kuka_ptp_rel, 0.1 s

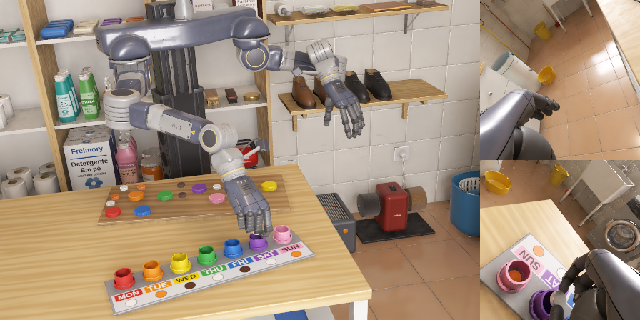R joints 19 89 -96 43 78 -51 27, 736 -160 41, 0 0 -100, 100 7 0, 8, tips 18 29 107, 18 61 109, 7 45 63, -10 42 56, -22 41 51. L joints 71 75 -70 116 61 -85 37, 463 279 112, 0 0 -100, -100 1 0, 96, tips 15 12 123, 21 -106 124, 4 -106 125, -13 -107 122, -28 -104 102. Torso joints 542. Base. Camera 1666 -649 691, -82 41 -40, 47 88 -7

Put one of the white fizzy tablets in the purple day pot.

R: PTP_REL {A1 -0.06, A2 -0.42, A3 -0.05, A4 -0.16, A5 -0.25, A6 0.34, A7 0.02}
R: GRIP(0.0)
R: SET_thumb({thumb_x 0.0, thumb_y -1.9, thumb_z 1.8})
R: SET_index({index_x -0.5, index_y 3.9, index_z 2.8})
